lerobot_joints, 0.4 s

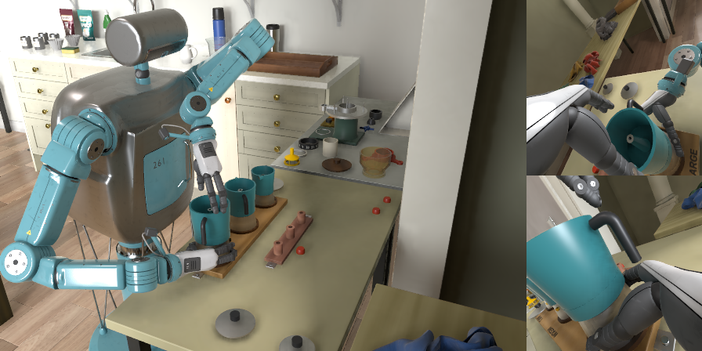R joints -6 35 -2 118 101 -52 6, 373 -136 44, -24 92 -31, 97 25 0, 85, tips 16 -3 125, 24 96 127, 7 98 126. L joints 138 -4 -106 113 77 -53 89, 374 -134 187, 0 1 -100, -77 63 1, 96, tips 15 16 121, 21 -106 124, 4 -110 123. Torso joints 218. Base. Camera 937 -996 740, -39 81 -44, 90 43 -2
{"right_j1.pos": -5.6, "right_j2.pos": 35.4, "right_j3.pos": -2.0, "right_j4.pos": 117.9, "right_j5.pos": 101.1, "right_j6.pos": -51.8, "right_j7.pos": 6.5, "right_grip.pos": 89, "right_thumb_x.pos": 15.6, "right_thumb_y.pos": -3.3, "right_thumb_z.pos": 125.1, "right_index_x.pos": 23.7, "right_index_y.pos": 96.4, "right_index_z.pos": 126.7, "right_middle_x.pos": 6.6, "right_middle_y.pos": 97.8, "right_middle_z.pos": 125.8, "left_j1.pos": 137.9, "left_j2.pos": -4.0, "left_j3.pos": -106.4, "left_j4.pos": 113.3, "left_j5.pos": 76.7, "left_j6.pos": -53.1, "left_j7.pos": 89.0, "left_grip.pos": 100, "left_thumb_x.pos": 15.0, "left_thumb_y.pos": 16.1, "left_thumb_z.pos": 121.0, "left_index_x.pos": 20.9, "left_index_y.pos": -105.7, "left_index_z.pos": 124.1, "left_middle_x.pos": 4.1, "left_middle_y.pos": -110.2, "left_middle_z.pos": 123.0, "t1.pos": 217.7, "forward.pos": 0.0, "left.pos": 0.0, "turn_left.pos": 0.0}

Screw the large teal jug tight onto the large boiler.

{"right_j1.pos": -5.5, "right_j2.pos": 35.4, "right_j3.pos": -2.0, "right_j4.pos": 118.0, "right_j5.pos": 101.1, "right_j6.pos": -51.7, "right_j7.pos": 6.6, "right_grip.pos": 74, "right_thumb_x.pos": 15.5, "right_thumb_y.pos": 37.7, "right_thumb_z.pos": 123.4, "right_index_x.pos": 22.6, "right_index_y.pos": 78.8, "right_index_z.pos": 128.6, "right_middle_x.pos": 5.8, "right_middle_y.pos": 73.4, "right_middle_z.pos": 124.2, "left_j1.pos": 124.6, "left_j2.pos": -12.6, "left_j3.pos": -94.7, "left_j4.pos": 105.2, "left_j5.pos": 75.5, "left_j6.pos": -90.6, "left_j7.pos": 115.6, "left_grip.pos": 99, "left_thumb_x.pos": 14.9, "left_thumb_y.pos": 15.1, "left_thumb_z.pos": 121.5, "left_index_x.pos": 21.0, "left_index_y.pos": -108.8, "left_index_z.pos": 122.4, "left_middle_x.pos": 4.1, "left_middle_y.pos": -109.2, "left_middle_z.pos": 123.5, "t1.pos": 216.7, "forward.pos": 0.0, "left.pos": -0.1, "turn_left.pos": 0.0}
